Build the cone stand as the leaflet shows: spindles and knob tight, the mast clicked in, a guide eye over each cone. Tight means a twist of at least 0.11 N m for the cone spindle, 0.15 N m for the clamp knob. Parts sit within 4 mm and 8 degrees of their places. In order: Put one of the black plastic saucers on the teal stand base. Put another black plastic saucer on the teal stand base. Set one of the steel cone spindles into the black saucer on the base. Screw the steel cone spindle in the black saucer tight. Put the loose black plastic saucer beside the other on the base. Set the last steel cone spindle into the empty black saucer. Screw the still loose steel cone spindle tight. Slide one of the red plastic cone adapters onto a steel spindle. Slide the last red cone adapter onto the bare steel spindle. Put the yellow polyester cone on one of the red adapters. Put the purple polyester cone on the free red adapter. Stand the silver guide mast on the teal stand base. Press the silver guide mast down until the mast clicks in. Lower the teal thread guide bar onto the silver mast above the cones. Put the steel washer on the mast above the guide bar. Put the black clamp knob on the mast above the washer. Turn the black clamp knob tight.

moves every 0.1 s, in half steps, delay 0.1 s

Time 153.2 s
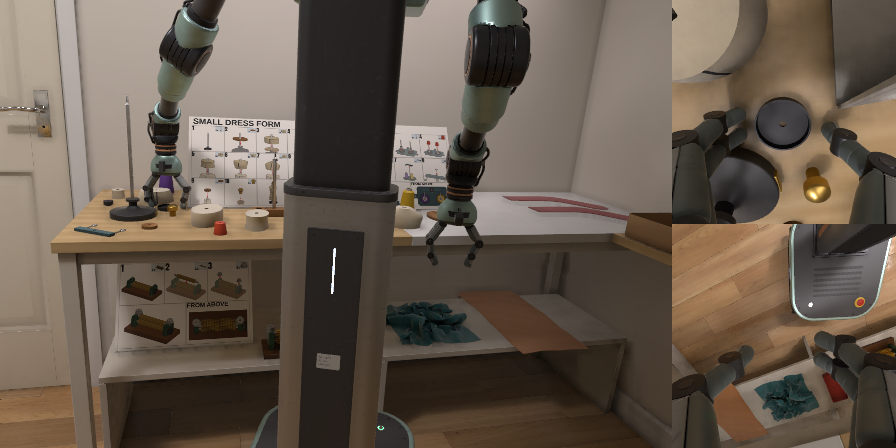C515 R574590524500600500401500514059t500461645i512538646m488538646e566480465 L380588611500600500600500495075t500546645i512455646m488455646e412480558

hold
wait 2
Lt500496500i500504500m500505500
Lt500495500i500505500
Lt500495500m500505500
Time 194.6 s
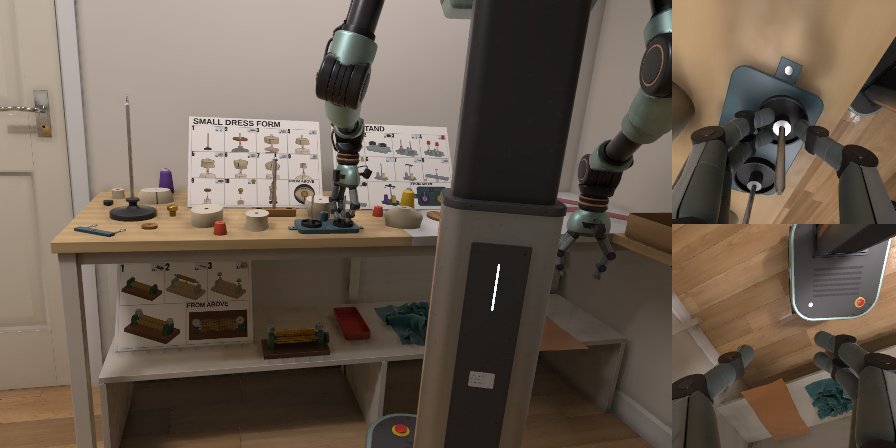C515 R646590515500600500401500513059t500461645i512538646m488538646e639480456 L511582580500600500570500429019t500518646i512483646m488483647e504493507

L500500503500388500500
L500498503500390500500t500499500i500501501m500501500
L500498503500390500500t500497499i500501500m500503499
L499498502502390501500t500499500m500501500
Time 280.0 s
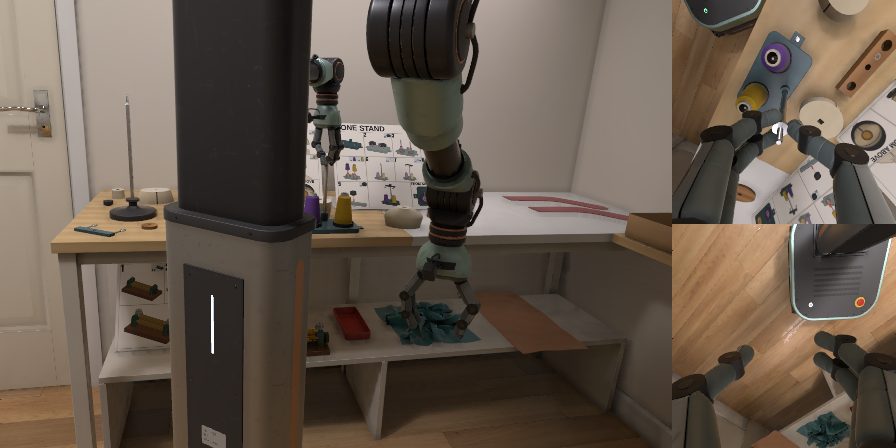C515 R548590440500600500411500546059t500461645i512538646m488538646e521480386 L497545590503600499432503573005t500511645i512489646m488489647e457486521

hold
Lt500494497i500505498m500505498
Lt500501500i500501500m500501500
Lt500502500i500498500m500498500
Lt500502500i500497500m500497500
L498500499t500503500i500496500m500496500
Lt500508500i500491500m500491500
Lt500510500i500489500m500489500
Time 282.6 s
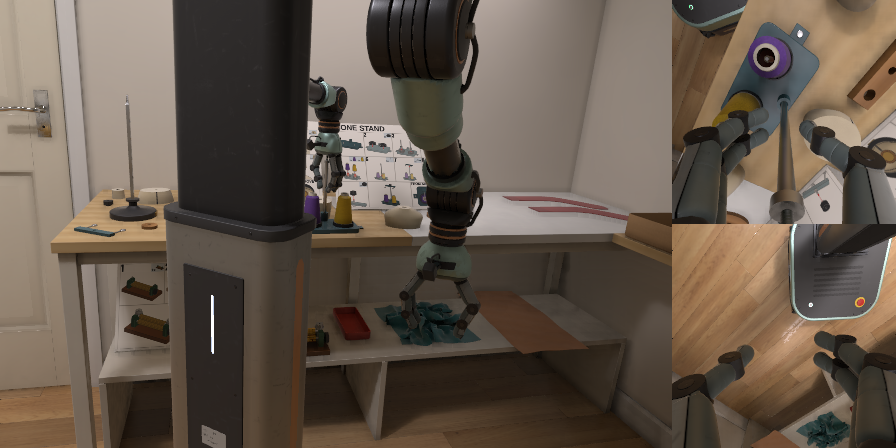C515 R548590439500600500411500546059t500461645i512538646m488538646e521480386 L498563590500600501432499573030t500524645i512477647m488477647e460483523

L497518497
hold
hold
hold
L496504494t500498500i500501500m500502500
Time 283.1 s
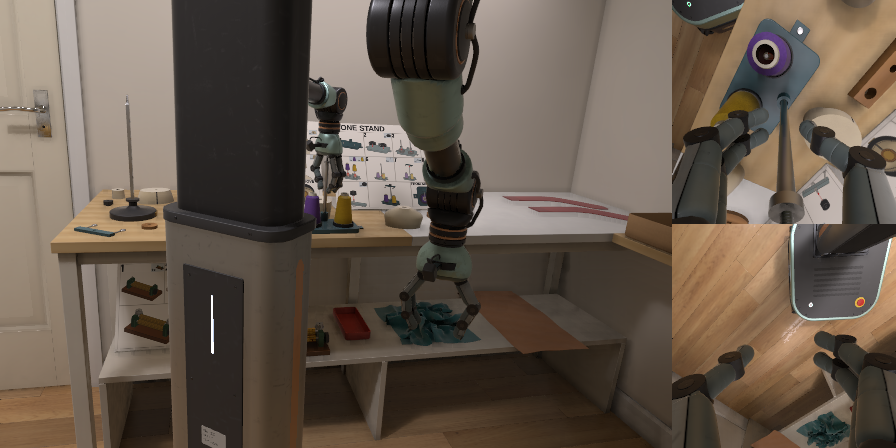C515 R548591439500600500411500546059t500461645i512538646m488538646e521480386 L498563590500600501432499573030t500524645i512477647m488477647e460483523

L496490494t500494498i500505499m500506498
R499498502 L496466499t500498499i500502499m500503499
L497442501t500494498i500505498m500506498
L496430499t500502501i500499501m500498501
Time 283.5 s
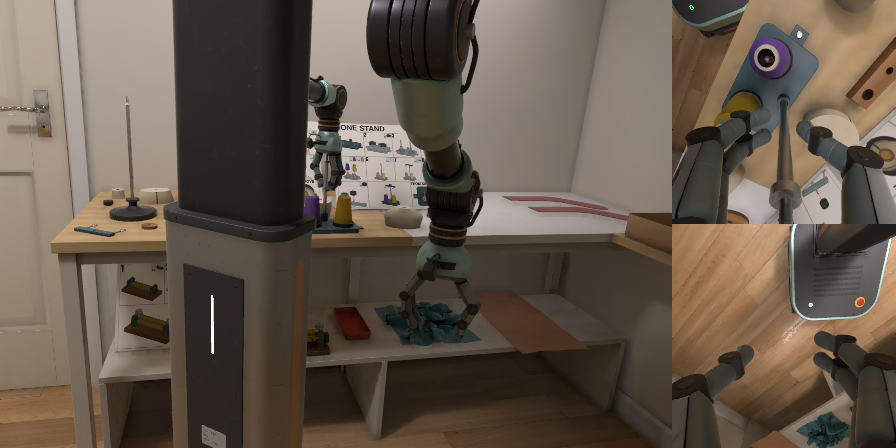C515 R548590440500600500411500546059t500461645i512538646m488538646e521480386 L497559590500600500432499573023t500520644i512480646m488481646e459485521

L497432497
L499450497
L500466500
L498482499
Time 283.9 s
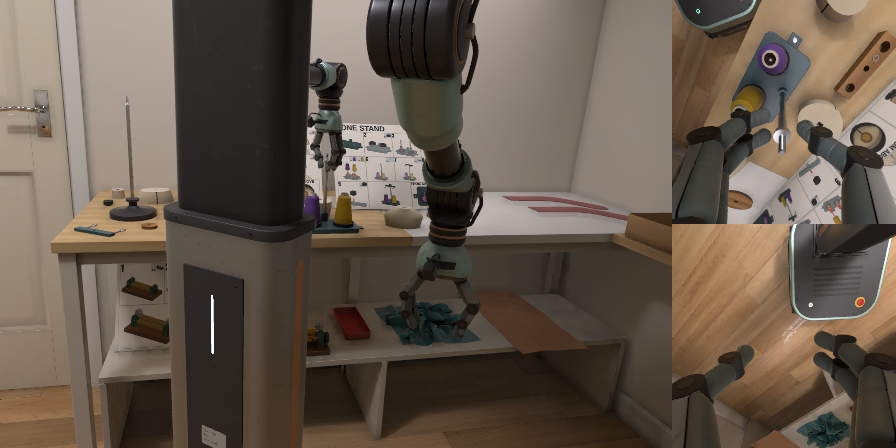C515 R548590440500600500411500546059t500461645i512538646m488538646e521480386 L497547590500600501432499573026t500522645i512479647m488479647e459485520

hold
hold
hold
hold
hold
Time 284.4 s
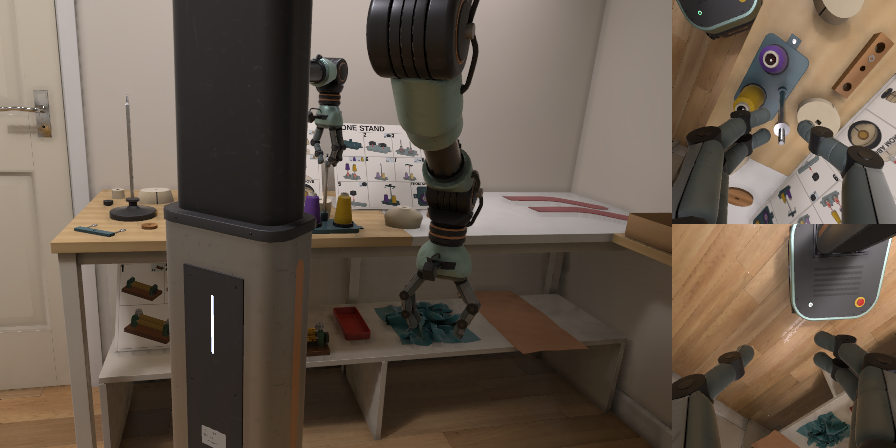C515 R548590440500600500411500546059t500461645i512538646m488538646e521480386 L497545590500600500432499573026t500522645i512479647m488479647e459485520

L500500500
L499498502
L498498499
hold
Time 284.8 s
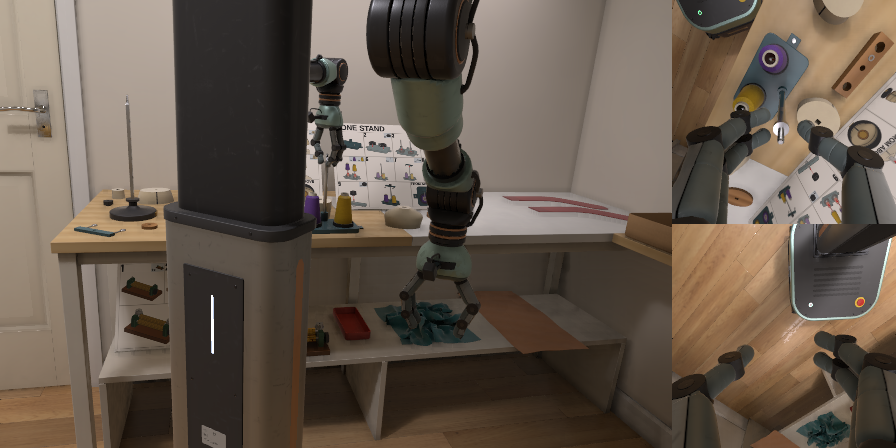C515 R548590440500600500411500546059t500461645i512538646m488538646e521480386 L497545590499600500432499573026t500522645i512479647m488479647e459485520

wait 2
Lt500496500i500506500m500505500
hold
Lt500496500i500506500m500505500
Lt500496501i500506500m500506500
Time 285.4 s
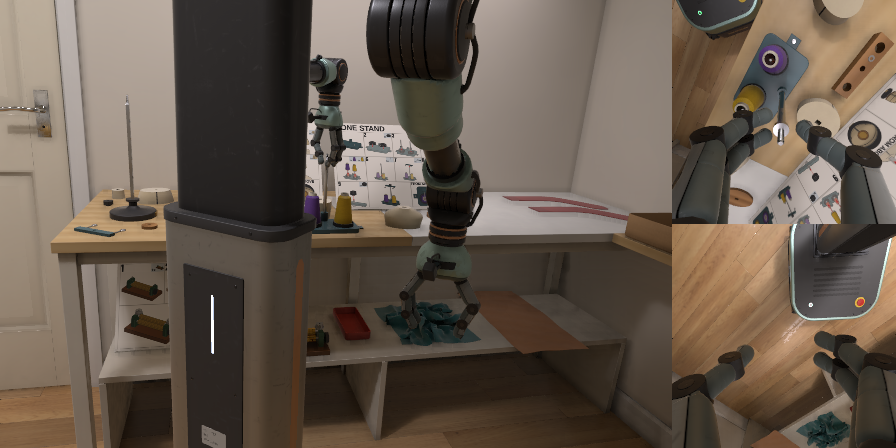C515 R548590440500600500411500546059t500461645i512538646m488538646e521480386 L497545590499600500432499573019t500519645i512483647m488483647e459485520

Lt500496501i500506500m500505500
Lt500495500i500506500m500506500
Lt500494500i500506500m500503500
L498498499t500494499i500506499m500500499
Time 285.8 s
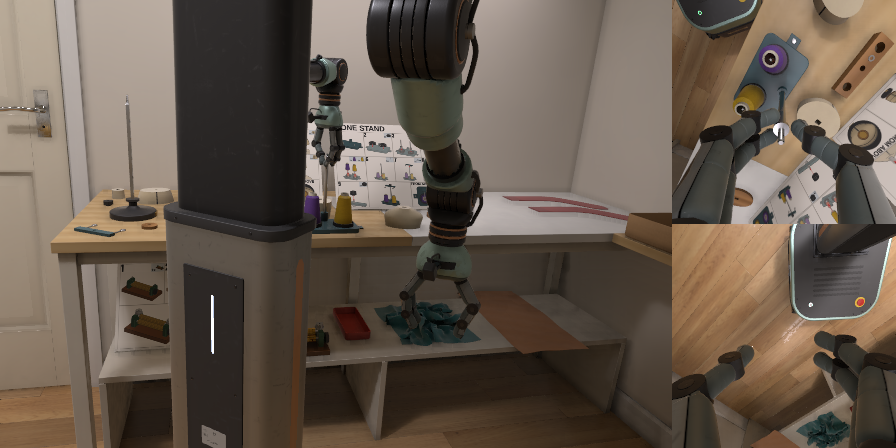C515 R548590440500600500411500546059t500461645i512538646m488538646e521480386 L497545590500600500432499573009t500514646i512489647m488487647e459485520

Lt500498499i500502499m500503499
Lt500496498i500503498m500506498
Lt500497498m500506498
hold
Lm500504499
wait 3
L498496499
L498494499
L498492499
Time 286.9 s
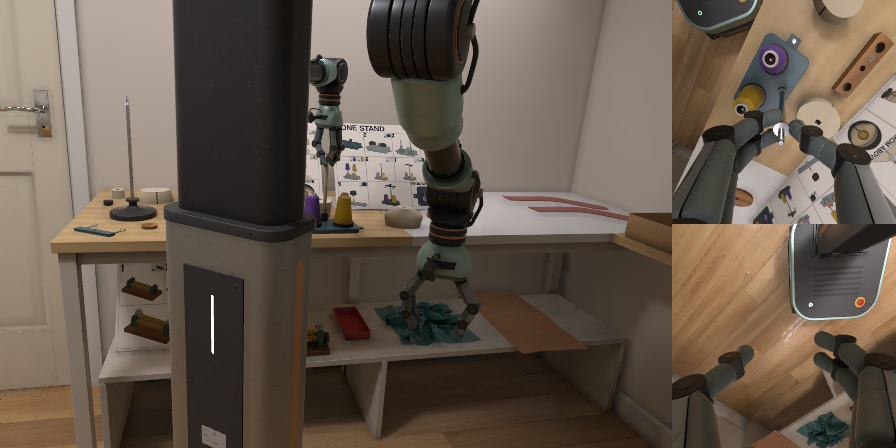C515 R548590440500600500411500546059t500461645i512538646m488538646e521480386 L497545590499600500432499573007t500513645i512490647m488488647e459485520

L498492499
Lm500505498
Lt500496499i500504499m500506498
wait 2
Lt500498499i500502499m500503499
Lt500500499i500500499m500499500
Lt500502500i500498500m500498500
Lt500503500i500497500m500497500
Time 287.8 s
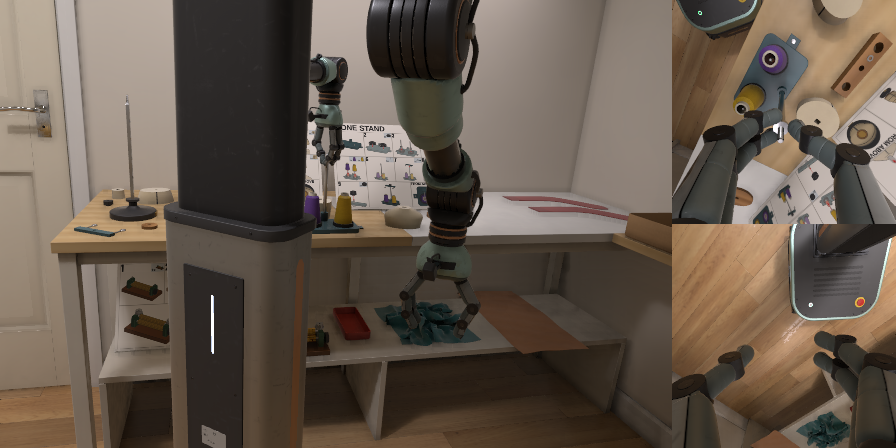C515 R548590440500600500411500546059t500461645i512538646m488538646e521480386 L497545590499600500432499573008t500513645i512489647m488486648e459485520

Lt500504500i500496500m500496500
L499498497t500508500i500491499m500493499
Lt500509500i500488499m500492499
Li500491500
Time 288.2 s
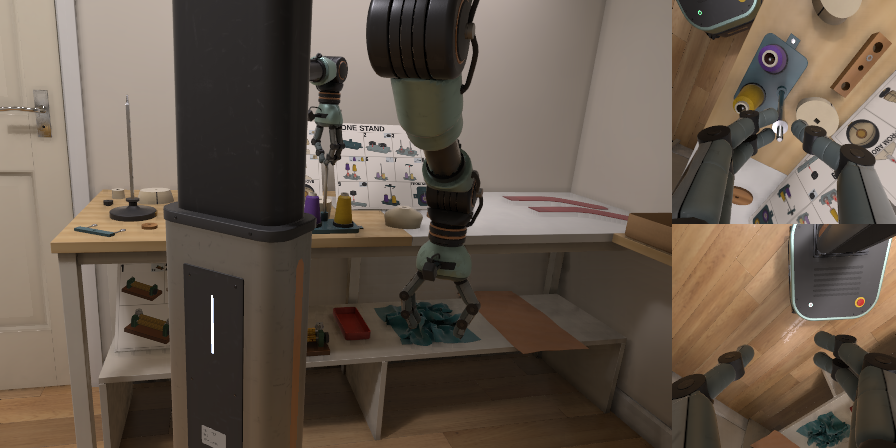C515 R548590440500600500411500546059t500461645i512538646m488538646e521480386 L497544590499600500432499573020t500519645i512483647m488481647e459485520

Li500496500
Lm500499500
hold
hold
L501490498
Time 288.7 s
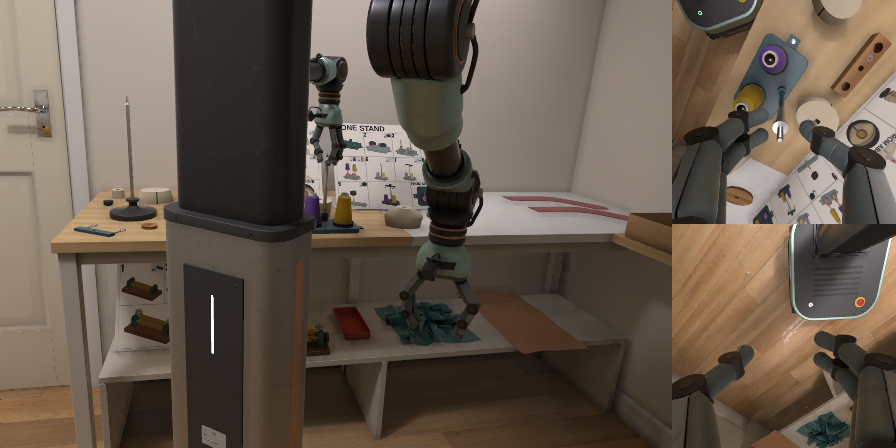C515 R548590440500600500411500546059t500461645i512538646m488538646e521480386 L497544590499600500432499573030t500524645i512477647m488477647e459485520

L501482498
L499472497
L499468497
L499472497
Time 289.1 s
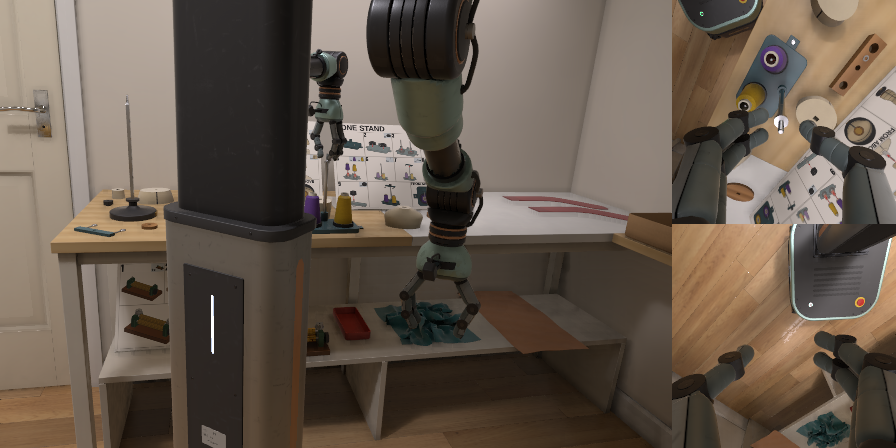C515 R548590440500600500411500546059t500461645i512538646m488538646e521480386 L497539590500600500432499573030t500524645i512477647m488477647e459485520

L498478499
hold
hold
L499498497
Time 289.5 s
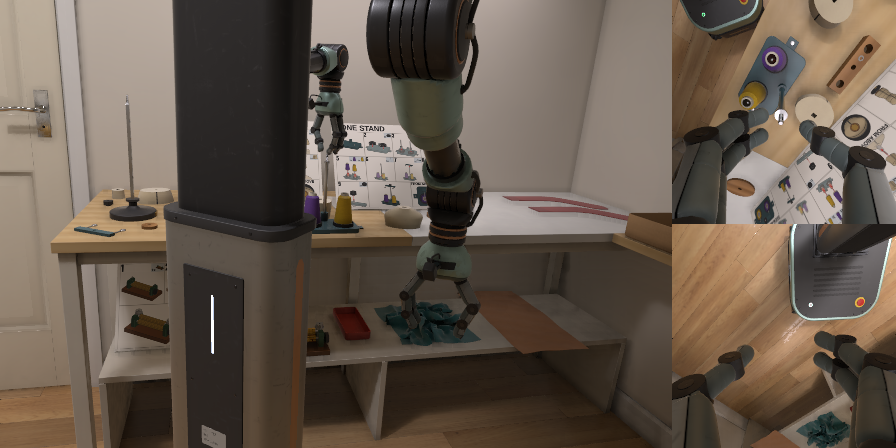C515 R548590440500600500411500546059t500461645i512538646m488538646e521480386 L497537590499600500432499573030t500524645i512477647m488477647e459485520

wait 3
Lt500503501i500497501m500498501
Lt500515504i500485503m500486503
Lt500533505i500472504m500468504
Lt500541501i500458501m500456500
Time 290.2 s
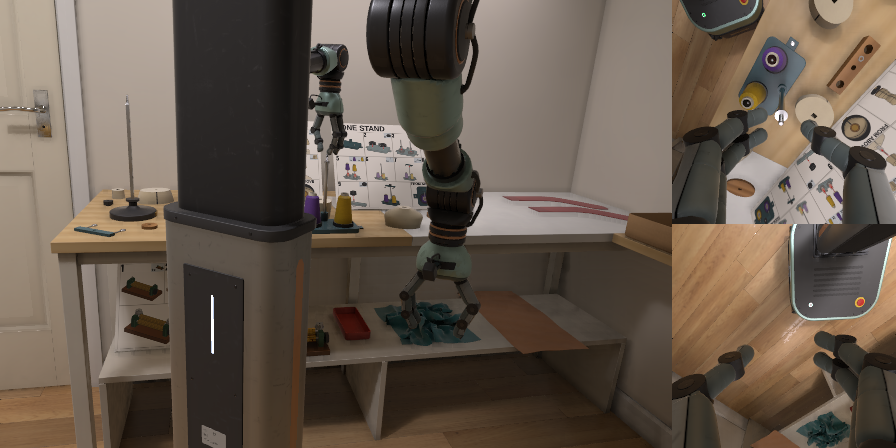C515 R548590440500600500411500546059t500461645i512538646m488538646e521480386 L497537590499600500432499573045t500532648i512469649m488470649e459485520

Lt500536496i500462497m500466497
Lt500521495m500477495
Lt500511497
Lt500505498
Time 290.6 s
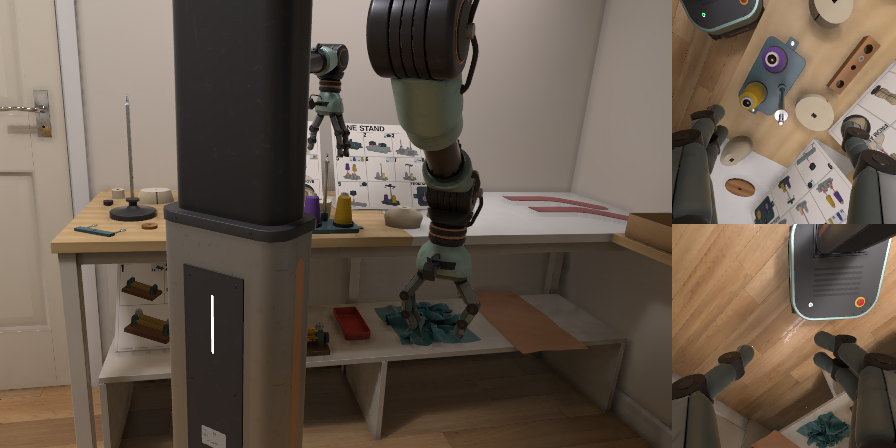C515 R548590440500600500411500546059t500461645i512538646m488538646e521480386 L497537590499600500432499573126t500572647i512429648m488430648e459485520

Lt500502499
hold
L492498498t500492500i500508500m500508500
L480502496t500488500i500511500m500512500
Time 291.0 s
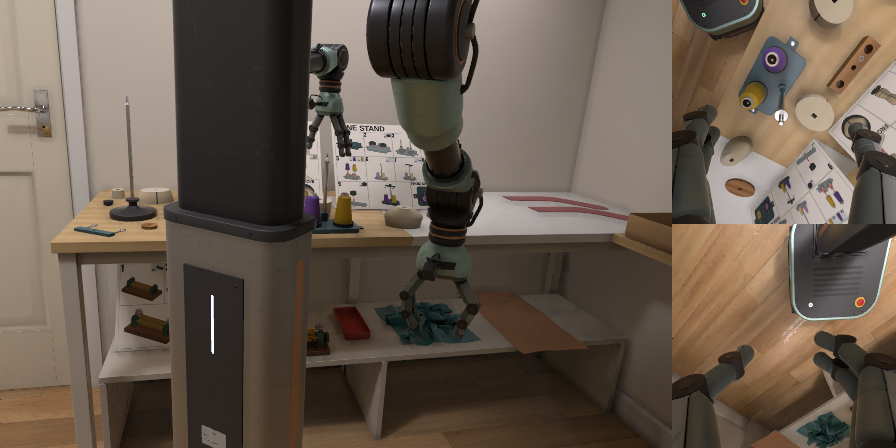C515 R548590440500600500411500546059t500461645i512538646m488538646e521480386 L497537590499600500432499573126t500574645i512427647m488427647e459485520

L459506491500496500500t500488500i500511500m500512500
L439510488500490500500t500491499i500510499m500511499
L419518484500478500500t500493500i500510500m500511500
L404524477501464498500t500495500i500510500m500511500
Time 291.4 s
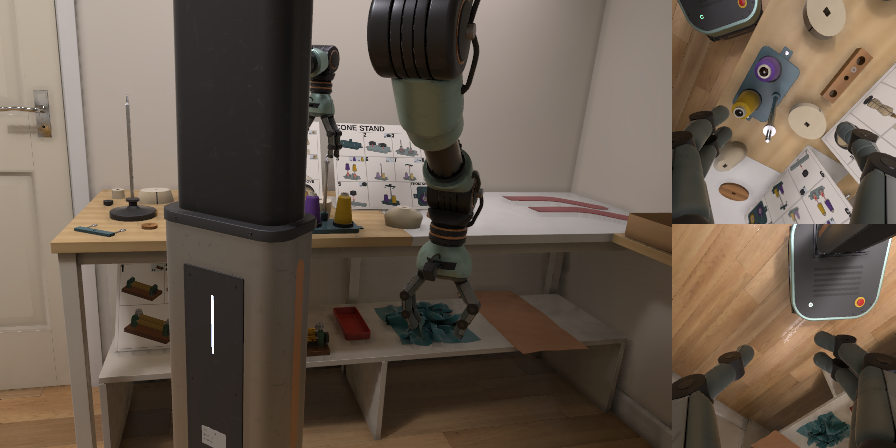C515 R548591440500600500411500546059t500461645i512538646m488538646e521480386 L487539588499600500428499569101t500560646i512441647m488442647e449489517

L398528471501456498500t500494500i500511500m500512500
L400530465500456500500t500494500i500511499m500512496
L405532463500456500500t500493500i500511495m500512492
L404536458500454500500t500492500i500512489m500513485
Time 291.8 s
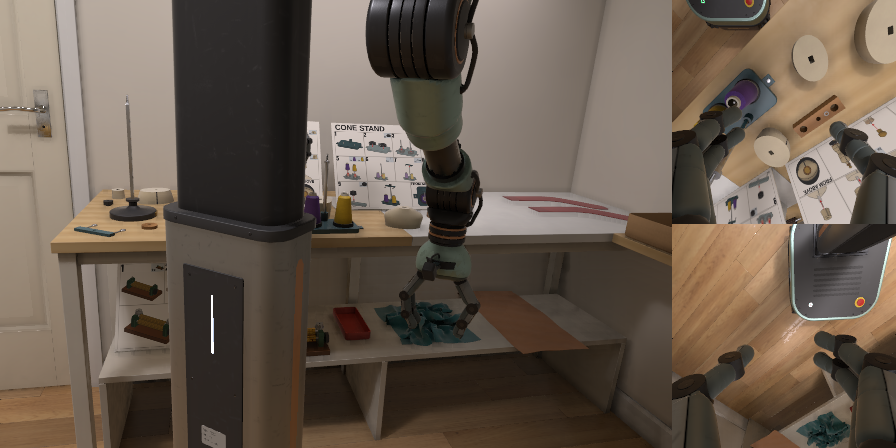C515 R548590440500600500411500546059t500461645i512538646m488538646e521480386 L465545582500600501410500543081t500553646i512454646m488457645e427493509

L407536457500454500500t500491498i500512485m500511487
L404534454500452500500t500491494i500511488m500510491
L405530456500454500500t500491491i500510494m500509497
L401530455500454500500t500490488i500509498m500505500
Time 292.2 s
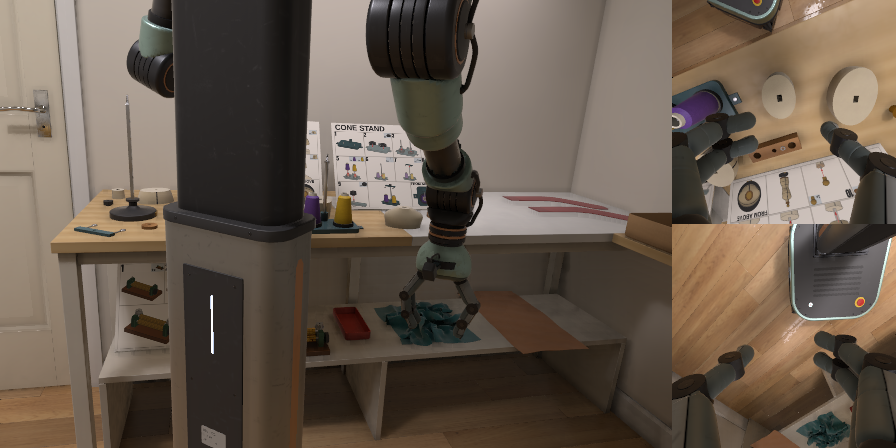C515 R548590440500600500411500546059t500461645i512538646m488538646e521480386 L444553573500600501400500508055t500542642i512470632m488471631e404489501

L404526458500454500500t500489489i500506499m500505500
L402522458500454500500t500491492
L400520457500454500500t500493497
L398518458500454500500t500494499i500501500
